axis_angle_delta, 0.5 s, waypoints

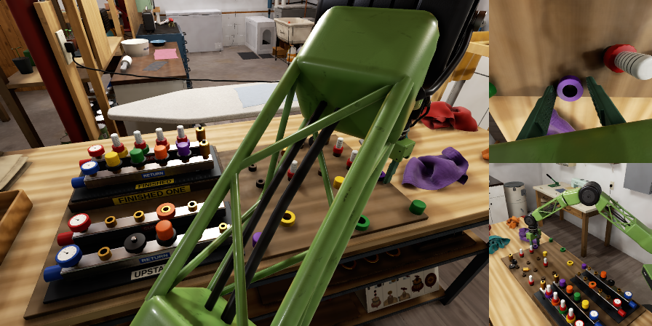R 979 -310 878, -1 -1 -100, 65 76 -1, 55. Base. Camera 272 -137 1367, 76 27 -59, 33 -94 0

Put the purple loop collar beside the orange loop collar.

position: 0.0 0.0 -0.2; rotation: 0.74 -0.40 0.55 0.4; gripper: 3.6
base: 0.0 0.0 0.0
